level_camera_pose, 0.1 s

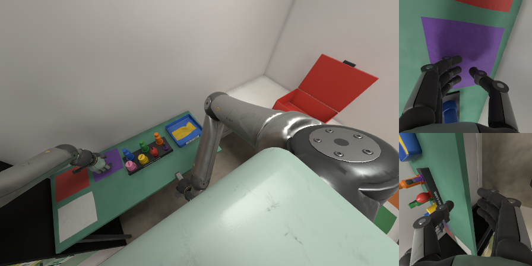R -105 770 228, -43 74 52, 36 67 -65, 46, tips 0 -32 145, 23 31 147, 0 31 147, -23 31 147. L -540 772 326, -18 94 28, -52 -34 79, 14, tips 0 16 145, 23 -15 147, 0 -15 147, -23 -15 147. Base. Camera 807, 0 82 57, 100 0 0
R474692307457574552536567435046t500500500i500500500m500500500r500500500 L365693332482594528448466579014t500500500i500500500m500500500r500500500 B500500500

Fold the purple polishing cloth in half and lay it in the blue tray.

L365694332482594529448466579014i500501500r500501500
